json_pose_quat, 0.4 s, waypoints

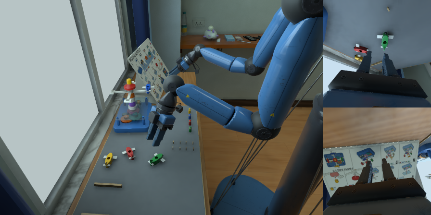R 647 -237 968, 68 33 -66, -44 90 0, 30. L 449 335 972, 22 38 -90, -87 50 0, 34. Base. Camera 132 819 1502, 41 -73 -55, -88 -47 -4
{"right": {"position": [0.647, -0.237, 0.968], "rotation": [0.403, -0.208, 0.886, 0.094], "gripper": 0.030}, "left": {"position": [0.449, 0.335, 0.972], "rotation": [0.193, -0.489, 0.843, 0.112], "gripper": 0.034}, "base": [0.000, 0.000, 0.000]}

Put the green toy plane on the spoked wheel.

{"left": {"position": [0.434, 0.352, 0.941], "rotation": [0.179, -0.561, 0.799, 0.125]}}
